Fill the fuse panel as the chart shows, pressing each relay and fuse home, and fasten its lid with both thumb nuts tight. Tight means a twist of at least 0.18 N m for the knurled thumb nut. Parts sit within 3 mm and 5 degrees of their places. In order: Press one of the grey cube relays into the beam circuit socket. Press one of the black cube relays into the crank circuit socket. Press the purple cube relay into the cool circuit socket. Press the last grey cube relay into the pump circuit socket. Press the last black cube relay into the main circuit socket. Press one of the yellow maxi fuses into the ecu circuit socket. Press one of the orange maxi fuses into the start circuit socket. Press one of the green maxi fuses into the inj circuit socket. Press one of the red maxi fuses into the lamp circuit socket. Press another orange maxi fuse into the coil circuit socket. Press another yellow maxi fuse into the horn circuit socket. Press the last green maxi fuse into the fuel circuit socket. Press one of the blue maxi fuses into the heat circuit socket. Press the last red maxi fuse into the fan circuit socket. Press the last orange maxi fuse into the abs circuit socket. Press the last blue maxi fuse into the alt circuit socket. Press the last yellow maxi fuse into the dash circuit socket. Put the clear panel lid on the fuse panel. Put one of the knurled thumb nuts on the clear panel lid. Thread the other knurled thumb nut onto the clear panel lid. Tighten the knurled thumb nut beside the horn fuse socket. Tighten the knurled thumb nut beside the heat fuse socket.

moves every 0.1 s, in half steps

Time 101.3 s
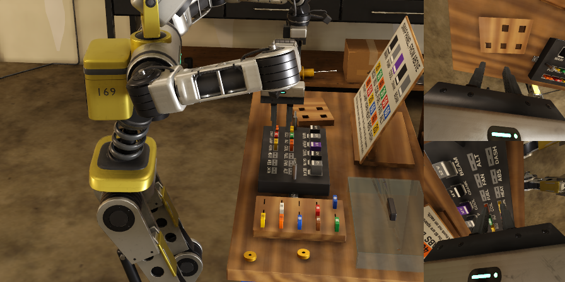C527 R544700660500600500401500511026e533629588 L564687749500600500489500401039e500638782

R533494388
R535500382e456506406
R536500380e451504415
R535500382
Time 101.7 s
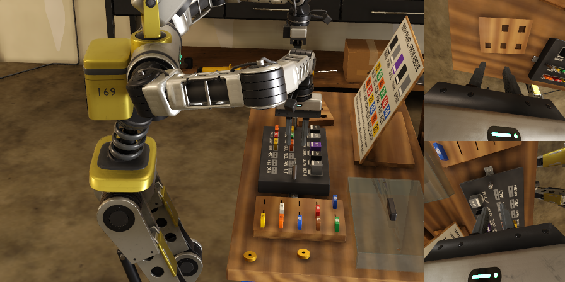C527 R553698633500600500401500511026e524630568 L564687749500600500489500401039e500638782

R535502382
R537502383
R537500383
R535500384
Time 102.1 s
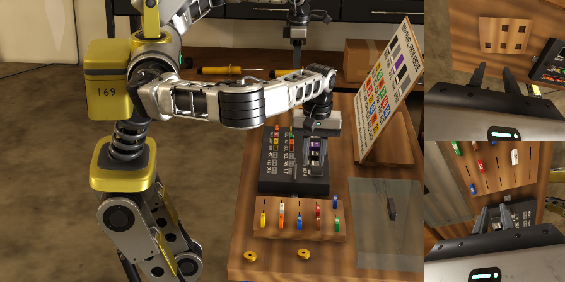C527 R560698608500600500401500511026e513635554 L564687749500600500489500401039e500638782

R534502383
R533510385e465510472
R532520394
R525540423
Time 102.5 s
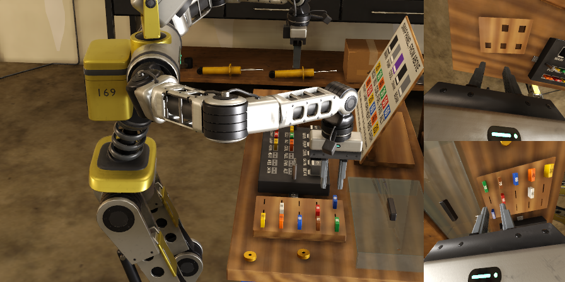C527 R567700584499600500401499511026e505638548 L564687749500600500489500401039e500638782

R516558451
R508556477
R503540492
R500520500
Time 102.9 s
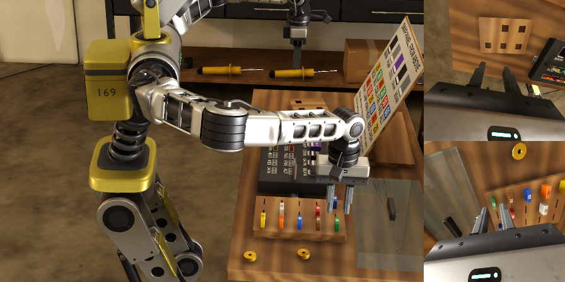C527 R569711577499600500401499511026e505642547 L564687749500600500489500401039e500638782

R500506500
hold
hold
R501508503
R501516503
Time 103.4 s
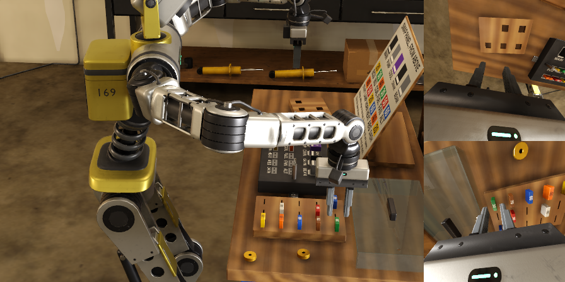C527 R569712577500600500401500511026e505643547 L564687749500600500489500401039e500638782

R500526500
R501532498
R500530500
R500522500
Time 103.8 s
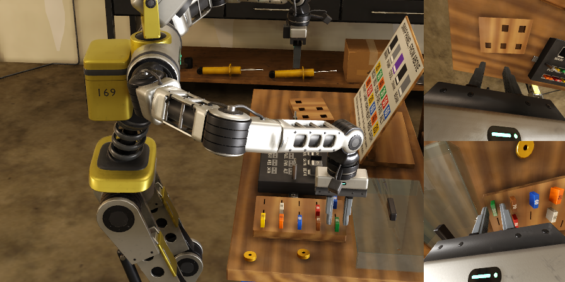C527 R569718577499600500401499511026e506645547 L564687749500600500489500401039e500638782

R500510500
hold
hold
R500500500500500500474
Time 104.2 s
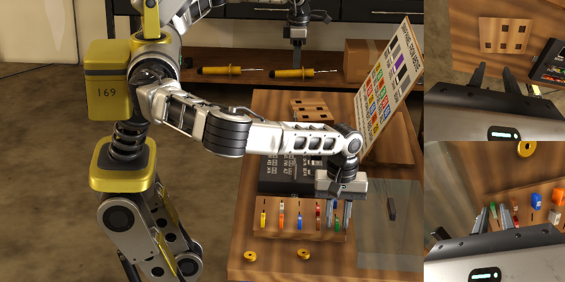C527 R569719577500600500401500511026e507645547 L564687749500600500489500401039e500638782

hold
hold
hold
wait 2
R500484500
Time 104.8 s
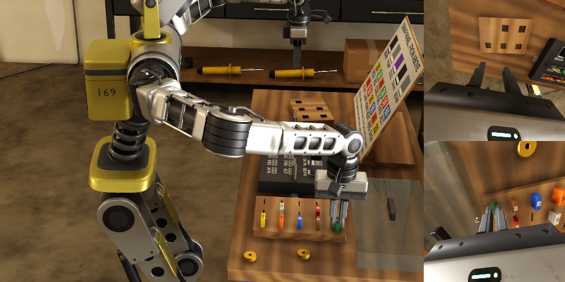C527 R569719577500600500401500511008e507645547 L564687749500600500489500401039e500638782

R499464502
R497432508
R497412519e493466500
R491418547e504466508
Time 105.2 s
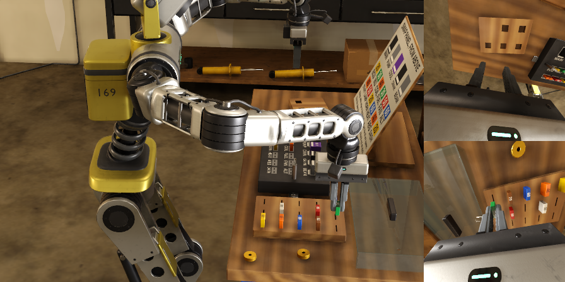C527 R569707579500600500401500511008e505641547 L564687748500600500489500401039e500638782

R482440579e516472515
R477470604e528476526
R474490619
R472500626
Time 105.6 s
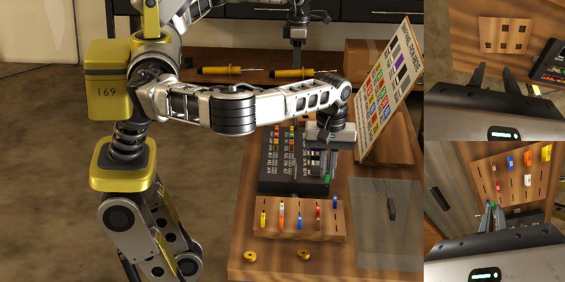C527 R564698599500600499401500511008e511636552 L563687749500600500489500401039e500638782

R471500627
R471500627
R471500627e554480571
R471500627e553478583
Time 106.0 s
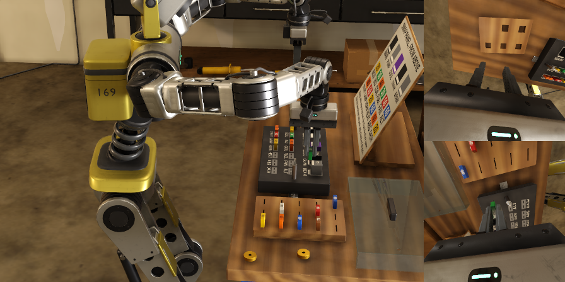C527 R558698627500600499401500511008e522632565 L564687749500600500489500401039e500638782

R472502623
R475508615
R479518601
R484536571
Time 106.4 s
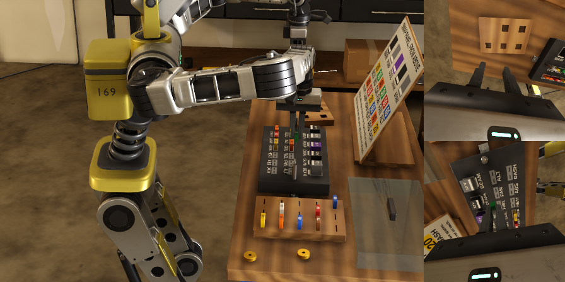C527 R553699649500600499401500511008e532631584 L564687749500600500489500401039e500638782

R492550538
R497550512
R499540504
R500522500
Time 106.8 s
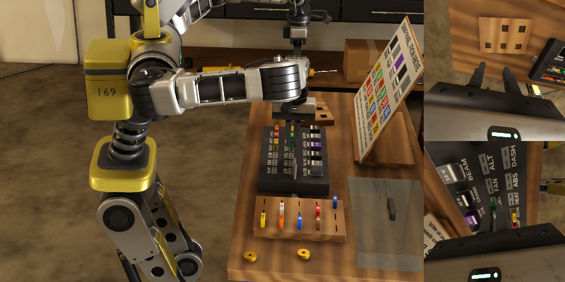C527 R551710656500600500401500511008e535636589 L564687748500600500489500401039e500638782

hold
hold
hold
R500500500
R500504500
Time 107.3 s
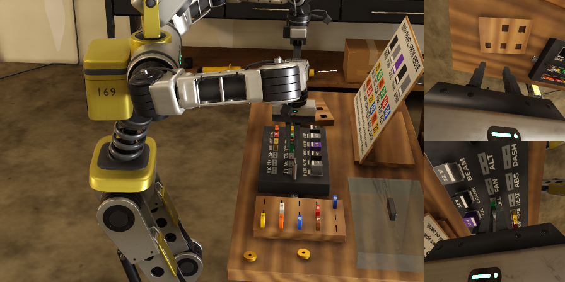C527 R552711656500600500401500511008e535636589 L564687749500600500489500401039e500638782

R500508500
R500510500
R500510500
R500512500
